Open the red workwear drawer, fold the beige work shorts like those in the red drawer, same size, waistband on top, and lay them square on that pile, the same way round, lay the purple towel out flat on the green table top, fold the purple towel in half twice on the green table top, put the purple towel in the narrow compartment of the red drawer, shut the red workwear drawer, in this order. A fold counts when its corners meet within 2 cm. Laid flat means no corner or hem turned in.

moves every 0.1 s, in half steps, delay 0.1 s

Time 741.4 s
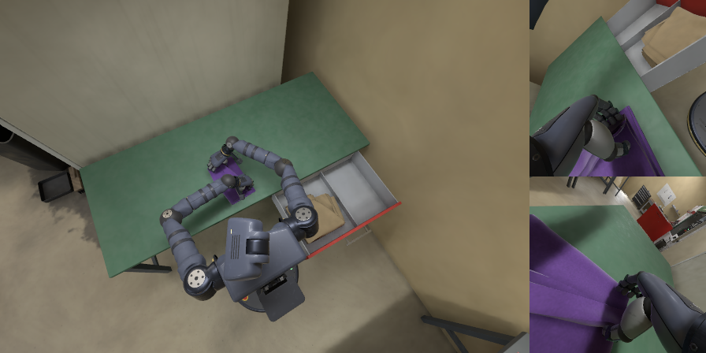C568 R436830400491599509418498443068t515505624i521588625m504588625r488589621l473591609e526774374 L475831366488599491419485443037t515480625i521428626m504428626r487428622l472426609e400767309

L503504502497500505500t500495500l500503500
L505504503494500506500t500496499i500503499m500502499r500507500l500507500
L504502505495500504500t500489498i500507499m500504499r500507500l500507500
L502502504498500503500t500495500i500505500m500505500r500504500l500504500
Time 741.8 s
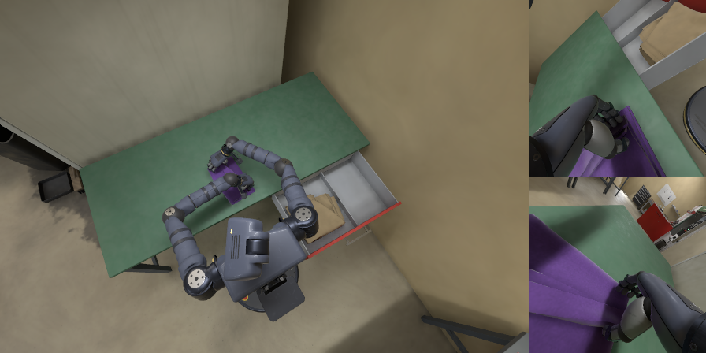C568 R436830400491599509418498443068t515505624i521588625m504588625r488589621l473591609e526774374 L476832367484598488420480444026t515474624i521433625m504432625r487435622l472433609e403766311

L503502502i500504500
L503500502t500499501i500504500m500504500r500503500l500503500
Lt500497500m500504500
L503500502t500494498i500503499m500502499r500505500l500505500
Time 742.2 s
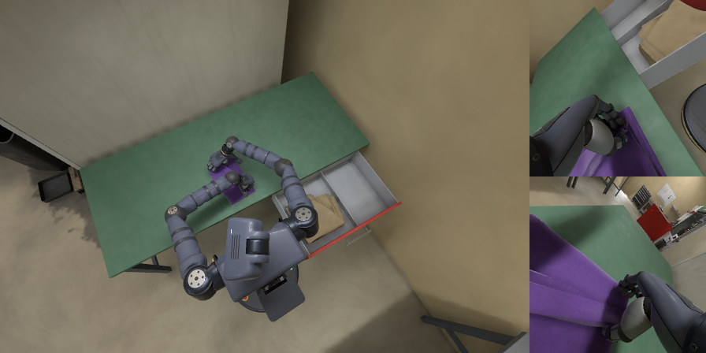C568 R436830400491599509418498443068t515505624i521588625m504588625r488589621l473591609e526774374 L476832368483598487420479444016t515469624i521439625m504438625r487439622l472437609e404766312

L503500502t501485495i500508497m500504498r500505500l500505500
L503500502t502479492i499511496m500506498
L503500502
L503500502
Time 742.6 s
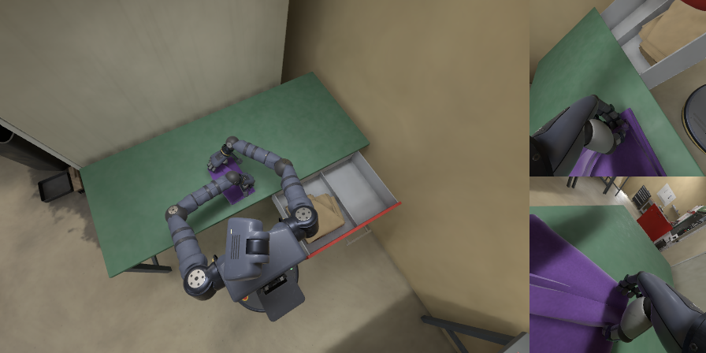C568 R436830400491599509418498443068t515505624i521588625m504588625r488589621l473591609e526774374 L477832368483598488420479444003t516460622i521442624m504442624r487444622l472442609e405766312

Lr500501500l500501500
Lt502485494i500510497m500504498
Lm500505498r500501500
Li500511496r500501500l500501500
Li500511496r500501500
Lt502484494r500501500
Ll501501500
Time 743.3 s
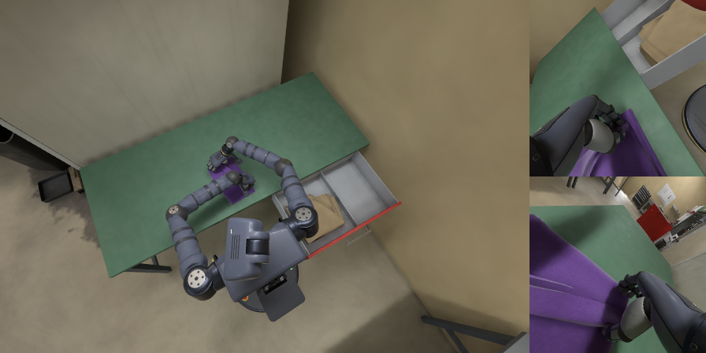C568 R436830400491599509418498443068t515505624i521588625m504588625r488589621l473591609e526774374 L477832368483598488420479444002t516459622i521442625m504442625r487446622l472444609e405766312

Lm501505498r500501500
Li499512496m501506498
L500498500l500501500
hold
L500496500t501483493r500501500
L501492498i499512496m500506498
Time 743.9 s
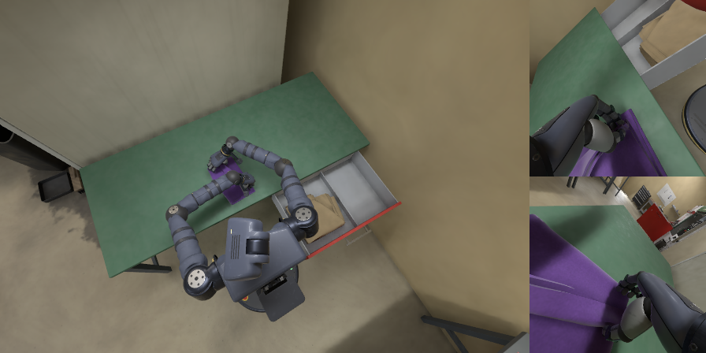C568 R436830400491599509418498443068t515505624i521588625m504588625r488589621l473591609e526774374 L477831368483598488420479444002t516459622i521442625m504442625r487447622l473445609e405766312

L501490498
L501490498l500501500
L501488498i499513496m500506498r500501500
L502488497i499513495
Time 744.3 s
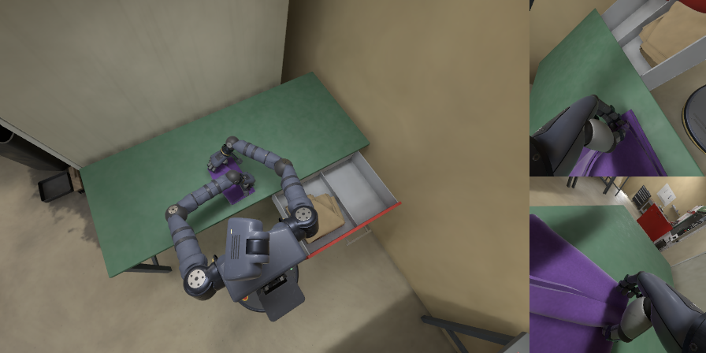C568 R436830400491599509418498443068t515505624i521588625m504588625r488589621l473591609e526774374 L478829368483598488420479444002t516460623i521443626m504443625r487448622l473446609e404765313

L502488497m500507497l500501500
L502488497501500498500t502481492i499513495r500501500e496490500
L503490495503500495500e491492496
L504492493504500493500
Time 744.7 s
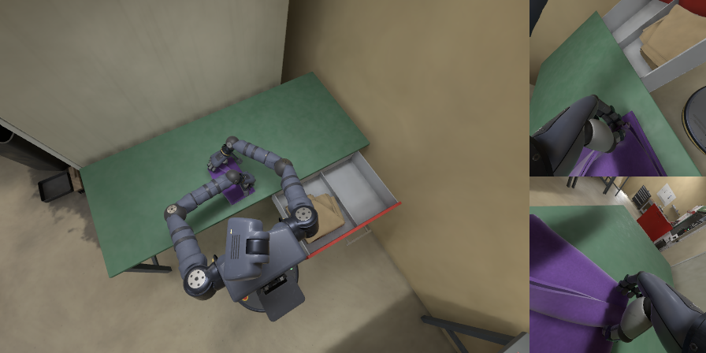C568 R436830400491599509418498443068t515505624i521588625m504588625r488589621l473591609e526774374 L478827367485598489420481443002t516460623i521443626m504443625r487449622l472447609e403763312

L504494493503500495500
L505494496503500495500
L504496498
L501498498
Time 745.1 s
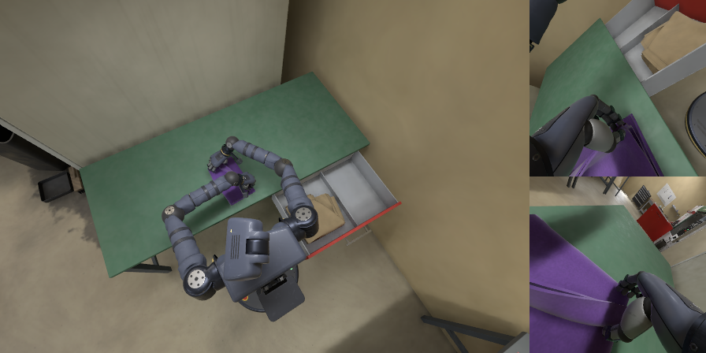C568 R436830400491599509418498443068t515505624i521588625m504588625r488589621l473591609e526774374 L479826367488599491419485443002t516460623i521443626m504443625r487449622l472447609e401764311

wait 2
R501502498
R503504499
R506506502
R508508505
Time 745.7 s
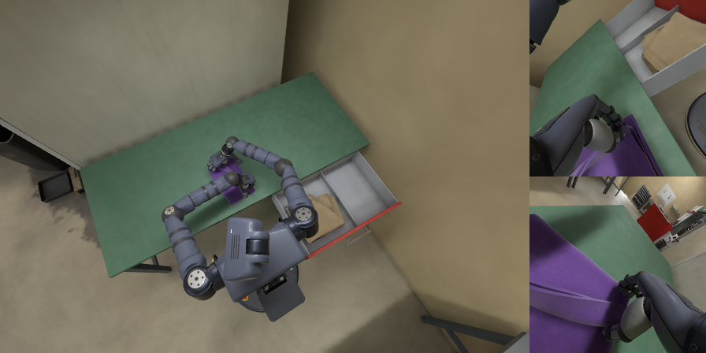C568 R436830400491599509418498443068t515505624i521588625m504588625r488589621l473591609e526775374 L479826366488599491419485443002t516460623i521443626m504443625r487449622l472447609e401764311

R513510506
R516512508
R520508510
R520502513
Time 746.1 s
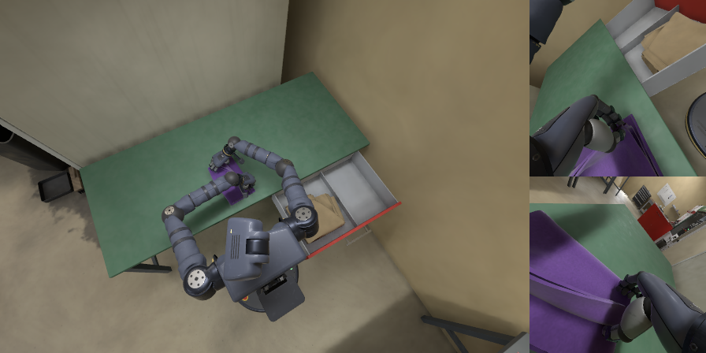C568 R439832402491599509418498443068t515505624i521588625m504588625r488589621l473591609e528776374 L479826366488599491419485443002t516460623i521443626m504443625r487449622l472447609e401764311

R522498514
R520498513
R519500515
R519500515
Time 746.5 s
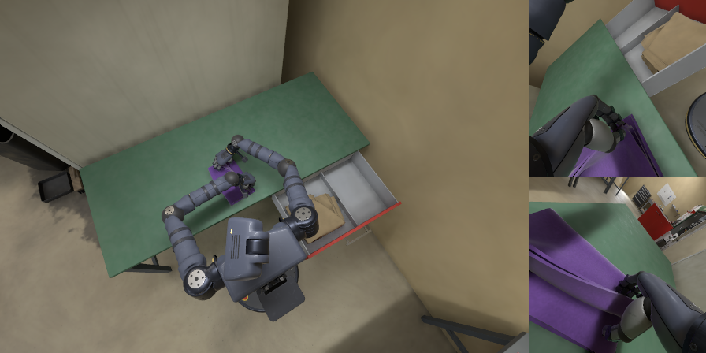C568 R443832405491599509418498443068t515505624i521588625m504588625r488589621l473591609e531775375 L479826366488599491419485443002t516460623i521443626m504443625r487449622l472447609e401764311

R519498515
R520496513
R520494513
R520494513
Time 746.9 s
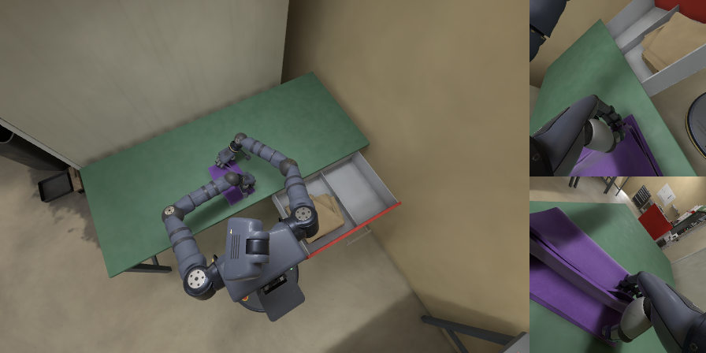C568 R448832408491599509418498443068t515505624i521588625m504588625r488589621l473591609e533775375 L479826366488599491419485443002t516460623i521443626m504443625r487449622l472447609e401764311

R519494515
R519496515
R517496514
R518498512
